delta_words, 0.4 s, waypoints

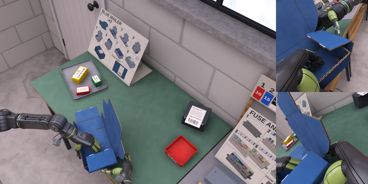R -118 1101 505, -74 39 56, 62 6 78, 96, tips 15 -13 122, 21 98 127, 4 106 125, -12 107 122, -27 101 104. L -233 1143 548, 10 94 -33, -99 11 0, 66, tips 14 -4 124, 21 -86 126, 4 -85 125, -12 -80 121, -27 -83 109. Base. Camera 2012, 0 77 64, 100 0 0

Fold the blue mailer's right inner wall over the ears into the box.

R right 11 away 1 ccw 7 close 1t501504501i500500500m500500500r500499500l499503498 L right 6 down 5 near 16 ccw 7 tipleft 1 close 2t501498500i500501500m500500500r499501501l500500500 B500500500
